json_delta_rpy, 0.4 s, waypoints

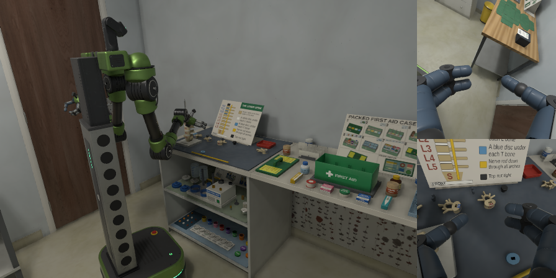R 598 99 961, 84 -11 -54, -1 -98 18, 53, tips 0 -36 133, 12 34 134, -12 34 134. L -186 551 1129, -78 -22 -59, -45 85 28, 42, tips 0 30 130, 12 -28 130, -12 -29 131. Base. Camera -383 -1523 1507, 50 80 -32, 83 -55 -6

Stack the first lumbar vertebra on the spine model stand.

{"right": {"position": {"x": 108.1, "y": -31.6, "z": -111.8}, "rotation": {"roll": 0.0, "pitch": 2.5, "yaw": 16.7}, "thumb": {"thumb_x": 0.0, "thumb_y": -0.8, "thumb_z": 0.7}, "index": {"index_x": 0.0, "index_y": 0.0, "index_z": -0.1}, "middle": {"middle_x": 0.0, "middle_y": 0.2, "middle_z": 0.1}}, "left": {"position": {"x": 0.3, "y": -0.3, "z": 0.2}, "grip": 0.34, "thumb": {"thumb_x": 0.0, "thumb_y": -0.3, "thumb_z": 0.0}, "index": {"index_x": 0.0, "index_y": -0.1, "index_z": -0.4}, "middle": {"middle_x": 0.0, "middle_y": 0.0, "middle_z": -0.1}}}
